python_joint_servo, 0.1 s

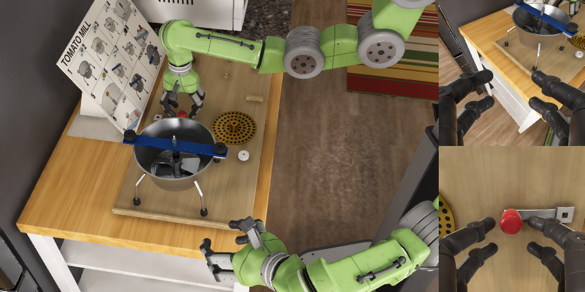R joints 20 9 49 41 42 -122 42, 547 -366 47, 0 0 -100, 94 -34 0, 37, tips 18 -26 147, 18 26 147, -18 27 147, -18 -26 146. L joints 23 -13 56 77 102 -128 72, 535 167 222, 38 -72 -58, -88 -47 0, 44, tips 18 30 146, 18 -30 146, -18 -30 146, -18 30 146. Torso joints 839. Base. Camera 629 595 1003, -12 -64 -76, -98 19 0
right.servo_j([0.347, 0.151, 0.855, 0.719, 0.735, -2.132, 0.741])
right.gripper.move(0.037)
right.move_thumb(0.018, -0.026, 0.147)
right.move_index(0.018, 0.026, 0.147)
right.move_middle(-0.018, 0.027, 0.147)
right.move_ring(-0.018, -0.026, 0.146)
left.servo_j([0.401, -0.230, 0.972, 1.336, 1.788, -2.239, 1.262])
left.gripper.move(0.044)
left.move_thumb(0.018, 0.030, 0.146)
left.move_index(0.018, -0.030, 0.146)
left.move_middle(-0.018, -0.030, 0.146)
left.move_ring(-0.018, 0.030, 0.146)
torso.move(0.839)
base.move(0.000, 0.000, 0.000)

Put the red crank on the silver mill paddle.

right.servo_j([0.348, 0.152, 0.844, 0.719, 0.728, -2.114, 0.733])
right.move_thumb(0.018, -0.027, 0.146)
right.move_middle(-0.018, 0.026, 0.147)
left.servo_j([0.401, -0.229, 0.971, 1.335, 1.787, -2.238, 1.262])
left.gripper.move(0.045)
left.move_thumb(0.018, 0.031, 0.146)
left.move_index(0.018, -0.030, 0.147)
left.move_middle(-0.018, -0.030, 0.147)
left.move_ring(-0.018, 0.030, 0.147)
